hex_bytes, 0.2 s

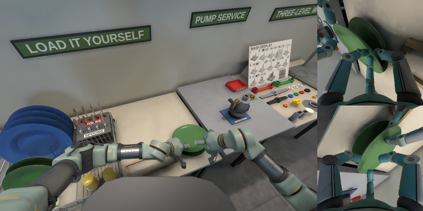R 222 632 341, -29 86 41, -50 -50 71, 43, tips 0 -29 133, 25 15 132, -25 15 133. L 133 671 347, 59 67 45, -31 70 -65, 11, tips 0 18 146, 10 -6 147, -9 -6 147. Base. Head 0 46. Camera 1473, 0 72 70, 100 0 0

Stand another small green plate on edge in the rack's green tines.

7FC7FD7FD800800800B4F8008037EF800800800800800800800800800800800800F848008008007D78168018228187F7800800800800800
